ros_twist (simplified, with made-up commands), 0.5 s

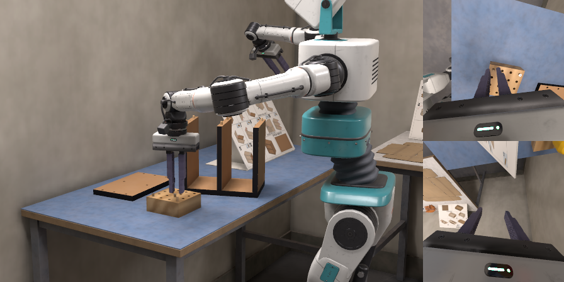R 399 -760 327, -36 -61 -71, 86 -51 1, 66. L 455 302 85, 0 0 -100, 99 12 0, 18. Base. Camera -254 1935 605, 34 -92 -21, -94 -34 0

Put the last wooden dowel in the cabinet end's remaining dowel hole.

right_twist: {linear: {x: 0.000, y: 0.000, z: 0.000}, angular: {x: 0.00, y: 0.00, z: 0.00}}
right_gripper: {position: 0.066}
left_twist: {linear: {x: -0.001, y: -0.002, z: -0.022}, angular: {x: 0.00, y: 0.00, z: 0.00}}
left_gripper: {position: 0.018}
cmd_vel: {linear: {x: 0.000, y: 0.000}, angular: {z: 0.000}}
